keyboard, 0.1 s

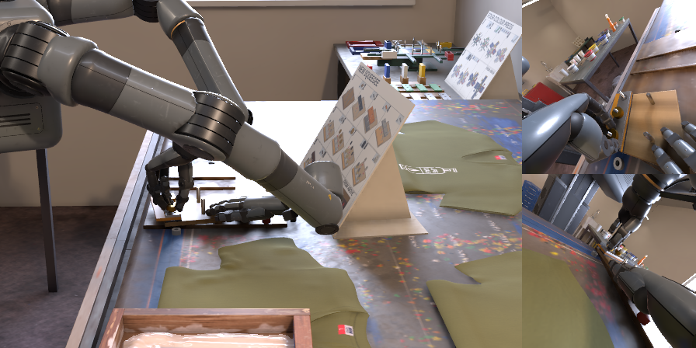R -28 681 1613, -26 95 18, -79 -32 53, 28, tips 58 103 74, 33 143 96, 6 153 101, -22 144 97. L -179 604 1635, -1 100 -1, 81 0 -59, 15, tips 17 -31 123, 25 -64 125, 6 -62 124, -13 -40 60. Base. Camera 657, 0 32 95, 100 0 0

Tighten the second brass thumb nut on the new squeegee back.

R> x1 L> s1 e5 x15 thumb 0 -3 -2 index 0 2 -1 middle 0 2 -1
